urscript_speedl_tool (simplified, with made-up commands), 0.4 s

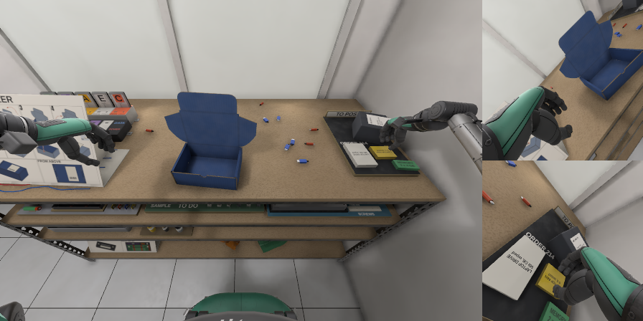R 549 434 493, 19 98 0, -1 0 100, 29, tips 15 25 124, 21 69 126, 4 69 125, -12 70 121, -27 72 110. L -361 320 319, 5 99 13, -34 14 -93, 30, tips 15 -24 124, 21 -69 125, 4 -70 125, -12 -70 122, -28 -72 110. Base. Head 0 42. Camera 1335, 0 73 68, 100 0 0

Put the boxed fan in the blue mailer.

right: speedl(in_tool([-0.011, 0.002, 0.004, 0.02, 0.00, 0.03]), a=5)
right: rq_move(177)
right: set_thumb([0.000, 0.000, 0.000])
right: set_index([0.000, 0.000, 0.000])
right: set_middle([0.000, 0.000, 0.000])
right: set_ring([0.000, 0.000, 0.000])
right: set_little([0.000, 0.000, 0.000])
left: speedl(in_tool([0.000, 0.000, 0.000, 0.00, 0.00, 0.00]), a=5)
left: rq_move(173)
left: set_thumb([0.000, 0.000, 0.000])
left: set_index([0.000, 0.000, 0.000])
left: set_middle([0.000, 0.000, 0.000])
left: set_ring([0.000, 0.000, 0.000])
left: set_little([0.000, 0.000, 0.000])
set_base([0.000, 0.000, 0.000])
set_head([0.00, 0.00])
